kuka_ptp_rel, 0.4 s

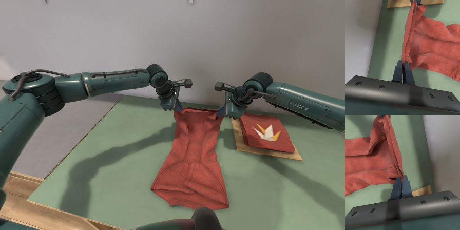R joints 85 32 -87 82 -102 59 -41, 615 -88 148, 41 32 -85, 90 -1 43, 4. L joints 90 32 -94 83 82 -56 -40, 610 86 151, 40 -33 -85, -90 0 -43, 4. Torso joints 378. Base. Head 11 39. Camera 113 17 517, 76 15 -63, 20 -98 0

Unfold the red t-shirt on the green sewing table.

R: PTP_REL {A1 -0.37, A2 -0.05, A3 -0.08, A4 -0.08, A5 -0.29, A6 -0.32, A7 0.02}
R: GRIP(0.2)
L: PTP_REL {A1 -0.28, A2 -0.02, A3 -0.16, A4 0.03, A5 -0.27, A6 0.33, A7 0.13}
L: GRIP(0.1)
SET_torso({t1 -39.5})
